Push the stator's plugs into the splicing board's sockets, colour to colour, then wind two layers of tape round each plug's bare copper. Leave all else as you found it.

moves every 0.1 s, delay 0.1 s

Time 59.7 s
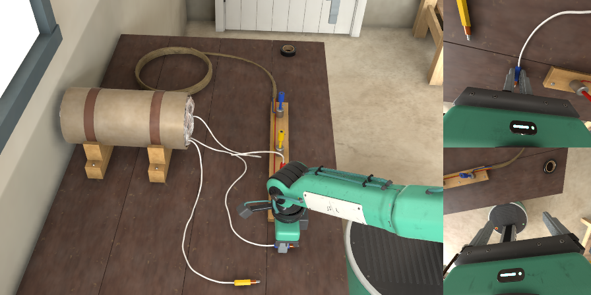C546 R571680552500600500509500600110e608633637 L530744406500600500505500600011e590643351

L500476504501501504500
L501462510502502507500
L501454518503503509500
L501452525503503510500
L501452529503503510500e505485498
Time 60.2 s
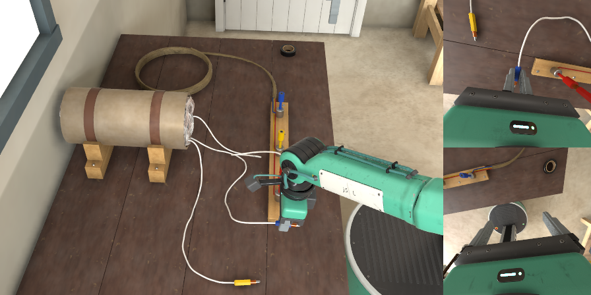C546 R571680552500600500509500600110e609633637 L530727412489599504508497600011e596639347

L501452531503503511500e503483500
L501451531504503511500
L501451530504503511500
L501451531504503511500
L502452532503503511500
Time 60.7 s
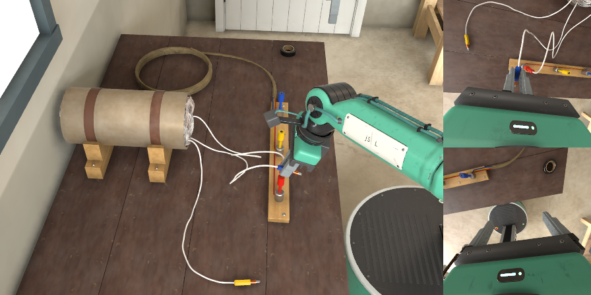C546 R571680552500600500509500600110e608633637 L530700429469594512515493599011e599632346

L501459536504504513500e493485507
L501471543505505515500
L501483547505505517500
L501491549506505518500
L502495549506505518500e473503521
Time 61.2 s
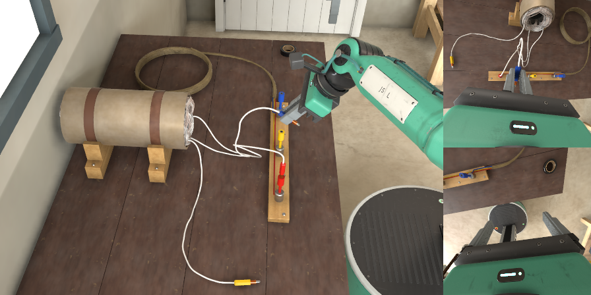C546 R571680552500600500509500600110e608633637 L530684451445581523525490596011e593626351

L502496549506505518500e470505525
L503496550506505518500e467511530
L503497549506505518500e467516531
L502502549506505518500e466523535
L502510548505505518500e466530540
